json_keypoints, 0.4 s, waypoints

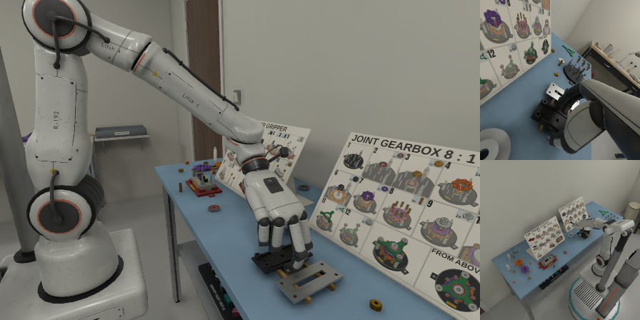R 476 -201 25, 0 -1 -100, 4 -100 1, 53, tips 22 30 176, 34 105 178, 9 105 178, -14 58 86, -30 58 77. Base. Camera 163 -618 387, 43 86 -26, 89 -45 -1
{"arm": {"points": [475.5, -200.2, 144.6, 474.6, -164.4, 24.4, 477.3, -237.3, 24.8], "thumb": [21.8, 30.4, 176.4], "index": [33.9, 104.6, 178.1], "middle": [9.3, 104.7, 177.7], "ring": [-14.2, 57.7, 85.6], "little": [-30.1, 57.9, 77.5]}, "base": [0.0, 0.0, 0.000]}

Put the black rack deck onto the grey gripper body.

{"arm": {"points": [475.9, -199.7, 160.2, 475.1, -170.7, 40.1, 477.2, -229.1, 40.3], "thumb": [22.7, 45.2, 173.6], "index": [33.4, 97.0, 177.1], "middle": [9.0, 97.0, 175.9], "ring": [-14.1, 59.0, 79.8], "little": [-30.7, 59.4, 72.9]}, "base": [0.0, -0.2, 0.000]}
